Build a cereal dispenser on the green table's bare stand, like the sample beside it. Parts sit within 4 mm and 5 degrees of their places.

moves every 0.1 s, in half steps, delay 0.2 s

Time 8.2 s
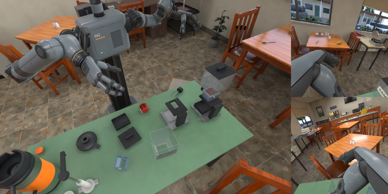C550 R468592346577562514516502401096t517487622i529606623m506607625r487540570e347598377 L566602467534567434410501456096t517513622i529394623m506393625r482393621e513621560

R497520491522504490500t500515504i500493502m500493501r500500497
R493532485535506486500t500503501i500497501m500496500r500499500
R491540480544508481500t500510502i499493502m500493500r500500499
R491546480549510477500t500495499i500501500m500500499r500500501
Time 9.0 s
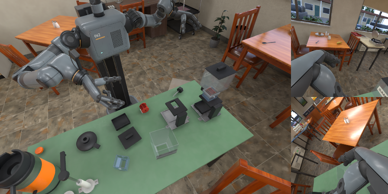C550 R466604341590534529511545412092t517493624i529602625m506601624r487540567e344609380 L566602467534567434410501456096t517513622i529394623m506393625r482393621e513621560

R492546484551518476500
R493544485549518475500
R493544485549520475500
R494546487549522477500
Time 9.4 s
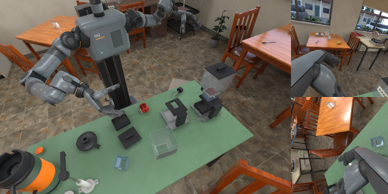C550 R465611338596509525511570430094t517492623i529602625m506602625r487541567e343619384 L566602467534567434410501456096t517513622i529394623m506393625r482393621e513621560

R494546487550522479500
R494544489549522477500
R496544489549522477500
R496544489549524477500
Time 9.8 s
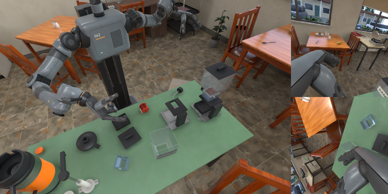C550 R464620334599486508516589458094t517492623i529602625m506602625r487541567e342628389 L566602467534567434410501456096t517513622i529394623m506393625r482393621e513621560

R494542489548524480500
R494540489548524480500
R497538491547524478500
R497540491549526477500
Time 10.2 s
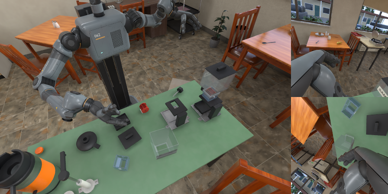C550 R463629331594471483527596489094t517492623i529602625m506602625r487541567e342635394 L566602467534567434410501456096t517513622i529394623m506393625r482393621e513621560

R497538491548526480500e504522518
R497538491548526480500e504516513
R498538488548526480500
R498536488548528480500
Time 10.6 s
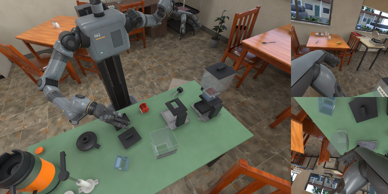C550 R461638327581469451545587519094t517492623i529602625m506602625r487541567e343640398 L566602467534567434410501456096t517513622i529394623m506393625r482393621e513621560

R498536488548528480500
R498536488546528480500
R497536486547528482500
R497536486549528482500e497470473
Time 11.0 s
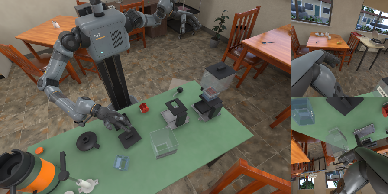C550 R460647324564480426563569536094t517492623i529602625m506602625r487541567e343640399 L566602467534567434410501456096t517513622i529394623m506393625r482393621e513621560

R497536486549530482500e508492485
R497536484549530483500
R496536482551530483500
R496538482549532483500
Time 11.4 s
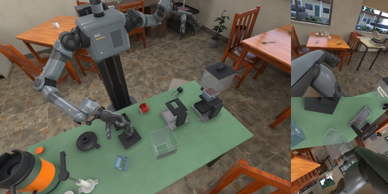C550 R459654321547498412577549540094t517492623i529602625m506602625r487541567e343636395 L566602467534567434410501456096t517513622i529394623m506393625r482393621e513621560

R496536482547532484500
R496536482548532486500
R496536482548532486500
R497538480549534488500
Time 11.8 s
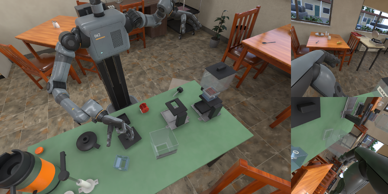C550 R458663317528526408591525534094t517492623i529602625m506602625r487541567e352647399 L566602467534567434410501456096t517513622i529394623m506393625r482393621e513621560

R497540478549534490500
R497540478548534492500
R497538478546534493500
R497536478544534494500
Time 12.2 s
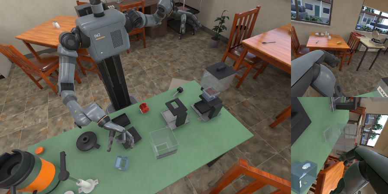C550 R456674312507560421599505513094t517492623i529602625m506602625r487541567e363653400 L566602467534567434410501456096t517513622i529394623m506393625r482393621e513621560

R497534478543534496500
R496528482535528497500
R498520488525520498500
R498512494514510497500
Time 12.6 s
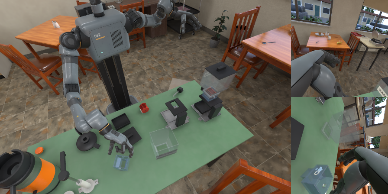C550 R455683308493583444599501489094t517492623i529602625m506602625r487541567e373653397 L566602467534567434410501456096t517513622i529394623m506393625r482393621e513621560

hold
R500498500500500500500
hold
R499502498t500503500i500498500m500498500
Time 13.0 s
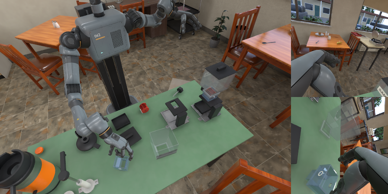C550 R455685307491588453598501483094t517492623i529602625m506602625r487541567e377652395 L566602467534567434410501456096t517513622i529394623m506393625r482393621e513621560

R500518494t500505500i500496500m500495500
R500536487t500506500i500496500
R499548485500498500500t500505500i500497500m500495500
R497550484t500505500i500496500m500495500
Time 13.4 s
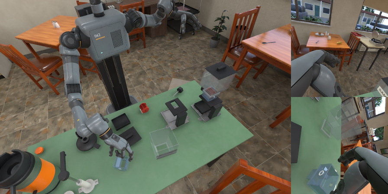C550 R455686307490587452598502483089t517495624i528599625m506600625r487541567e377652395 L566602467534567434410501456096t517513622i529394623m506393625r482393621e513621560

R497542486t500505500m500495500
R499530490t500505500i500497500m500495500
R501516496t500505500i500497500m500495500
Rt500505500i500497500m500495500
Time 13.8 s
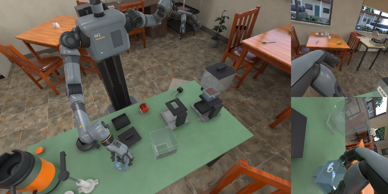C550 R454697303490588453599502484076t517502624i528594625m506593625r487541567e380652394 L566602467534567434410501456096t517513622i529394623m506393625r482393621e513621560

Rt500505500i500497500m500495500
Rt499500500i500497500m500499500
Ri500497500
Rt500499500i500497500
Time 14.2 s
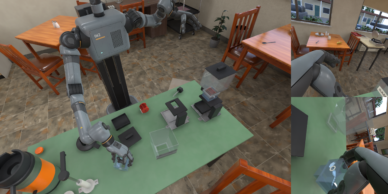C550 R454699303491587452599502484068t517505623i528591625m506589625r487541567e380652394 L566602467534567434410501456096t517513622i529394623m506393625r482393621e513621560

Ri500497500
Rt500501500i500501500
Rt500506500i500499500m500497500r500500499
Rt500512500i500497500m500495499r500500497
Rt500515500i500494500m500493499
Rr500500497
Rt501514500i499493500m500492500r500500497
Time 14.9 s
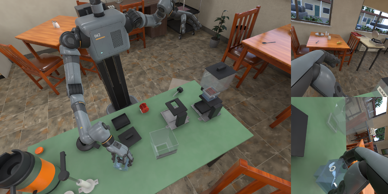C550 R454699303491587452599502484066t517506623i527589625m506589624r487541565e380652394 L566602467534567434410501456096t517513622i529394623m506393625r482393621e513621560

Rr500500497
Rr500500497
Rm500492499r500500497
hold
R500498500r500501497
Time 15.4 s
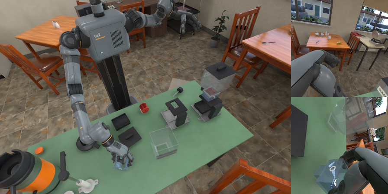C550 R454698303491587452599502484065t516506624i527588625m506588625r487541561e380652394 L566602467534567434410501456096t517513622i529394623m506393625r482393621e513621560

R500484500
R501464502
R506444513498498501500r500501499
R517436532500494500500
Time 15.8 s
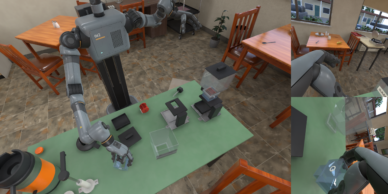C550 R454696303491587452599502484065t517506624i527588625m506588625r487541557e380652394 L566602467534567434410501456096t517513622i529394623m506393625r482393621e513621560

R530442559500490500500
R543456583500488500500
R548468593500486500500
R551468595500484500500
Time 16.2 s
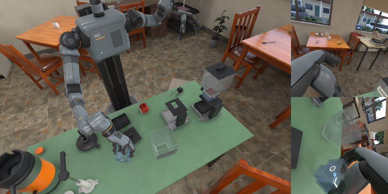C550 R459684312493587451599502489065t517506624i527588625m506588625r486542557e377652395 L566602467534567434410501456096t517513622i529394623m506393625r482393621e513621560

R551468595501484502500
R553468594502484499500
R554468592502484499500
R560468590500484500500
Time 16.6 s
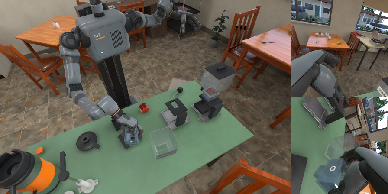C550 R471677333498587451600502500065t517506624i527588625m506588625r486542557e377656399 L566602467534567434410501456096t517513622i529394623m506393625r482393621e513621560

R567466585500484500500
R571468580500484500500
R579466571500484500500
R586466566502484499500
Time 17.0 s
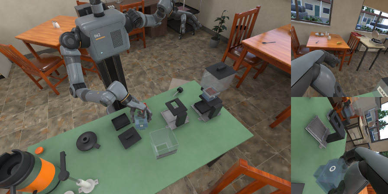C550 R484670352505587451599502512065t517506624i527588625m506588625r486542557e382657401 L566602467534567434410501456096t517513622i529394623m506393625r482393621e513621560

R589468559502484499500
R594468553500482500500e570468475
R596466552500482500500e563448456
R595466550500484500500e563438454
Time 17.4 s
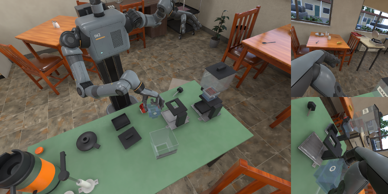C550 R503663365510587452597502524065t517506624i527588625m506588625r486542557e396655399 L566602467534567434410501456096t517513622i529394623m506393625r482393621e513621560

R594466548499484498500e567432461
R592470549501484497500e566426465
R580488543501486497500e557434475
R563512531500490500500e542450486
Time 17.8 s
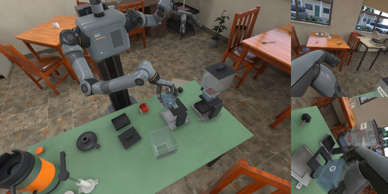C550 R524656376516587453593502536065t517506624i527588625m506588625r486542557e410642390 L566602467534567434410501456096t517513622i529394623m506393625r482393621e513621560

R537530517e523470492
R514536504501498497500e503492495
R499524498
hold
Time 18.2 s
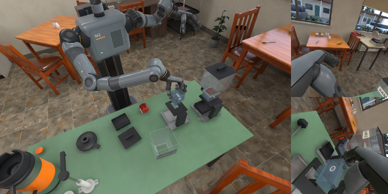C550 R535658382518587454591503541065t517506624i527588625m506588625r486542557e420630387 L566602467534567434410501456096t517513622i529394623m506393625r482393621e513621560

R498500501
hold
hold
R498506501
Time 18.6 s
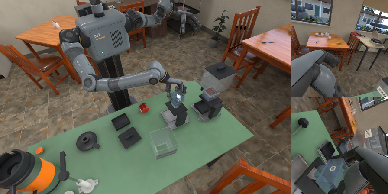C550 R535661382519587454591502541065t517506624i527588625m506588625r486542557e419631386 L566602467534567434410501456096t517513622i529394623m506393625r482393621e514621560

R494514500500498500500t500514499
R494522500
R498528501
R501532502
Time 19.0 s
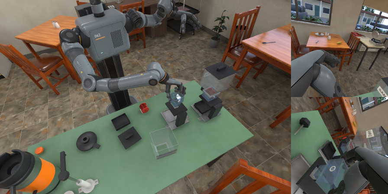C550 R534664382519587455591502542065t517506624i527588625m506588625r486542557e418632386 L566602467534567434410501456096t517513622i529394623m506393625r482393621e514621560

R501532502e498502501
R500526500e498494494
R499518498e498492494
R498512501e499496496
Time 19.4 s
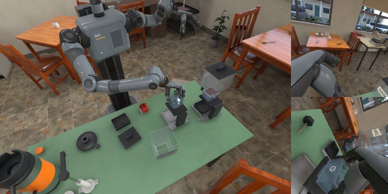C550 R535670383519587455591502542065t516506623i527588625m506588625r486542557e418634387 L566602467534567434410501456096t517513622i529394623m506393625r482393621e514621560

hold
hold
hold
Rt500511500i500495500m500494499
R499502498t500504500i500498500m500498500
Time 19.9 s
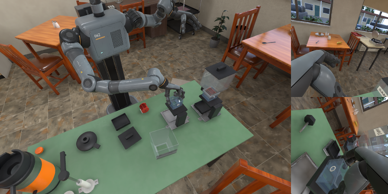C550 R534672383520587455591502542065t516506623i527588625m506588625r486542557e417633386 L566602467534567434410501456096t517513622i529394623m506393625r482393621e513621560

Rt500499500i500501500m500501500
R500500500t500499500m500501500
Rt500499500i500502500m500502500
R500498500t500498500i500503500m500502500
R499488503t500494500i500505500m500505500r500500501
R496476508t501489500i501510500m500510500r500499505
R494458515t501489500i501510500m500511500
R491444518r500499505
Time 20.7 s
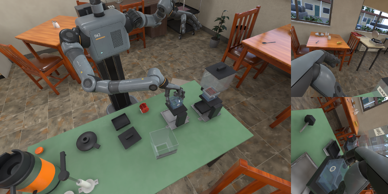C550 R534672383519587455591502542073t516502623i528592625m506591625r486542557e417632386 L566602467534567434410501456096t517513622i529394623m506393625r482393621e513621560

R491446518r500499505
R492456515r500499505
R496474508
hold
